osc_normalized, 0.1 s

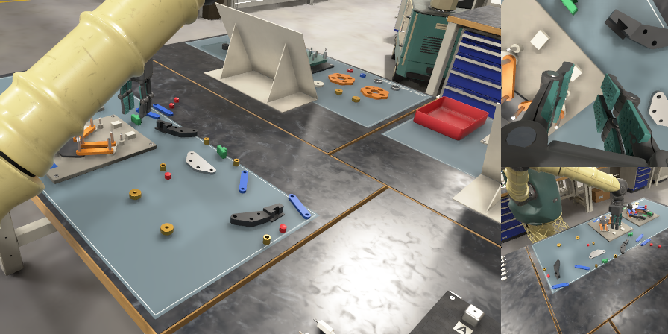R 793 -111 108, 0 1 -100, 1 -100 -1, 38. Base. Camera -188 -677 648, 82 19 -54, 28 -95 9

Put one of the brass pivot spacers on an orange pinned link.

[0.057, -0.158, -0.005, 0.000, 0.000, 0.000, 0.31, 0.000, 0.000, 0.000]
